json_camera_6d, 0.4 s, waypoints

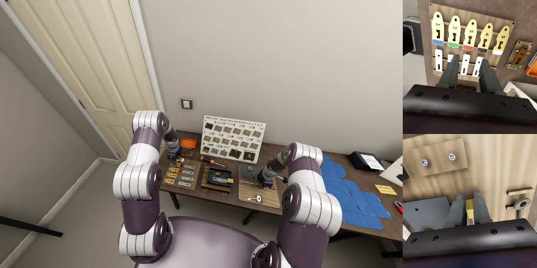R 377 323 847, 0 71 70, -20 69 -70, 17. L -158 169 846, 0 71 70, 20 -69 70, 38. Base. Camera 1748, 0 -71 -70
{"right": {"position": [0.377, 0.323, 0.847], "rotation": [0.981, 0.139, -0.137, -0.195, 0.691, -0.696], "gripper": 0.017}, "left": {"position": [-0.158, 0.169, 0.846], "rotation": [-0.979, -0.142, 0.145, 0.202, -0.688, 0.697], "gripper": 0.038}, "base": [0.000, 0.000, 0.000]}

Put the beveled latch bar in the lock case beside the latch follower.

{"right": {"position": [0.369, 0.294, 0.822], "rotation": [0.979, 0.142, -0.148, -0.205, 0.690, -0.694], "gripper": 0.007}, "left": {"position": [-0.158, 0.169, 0.847], "rotation": [-0.979, -0.141, 0.145, 0.202, -0.688, 0.697], "gripper": 0.038}, "base": [0.000, 0.000, 0.001]}
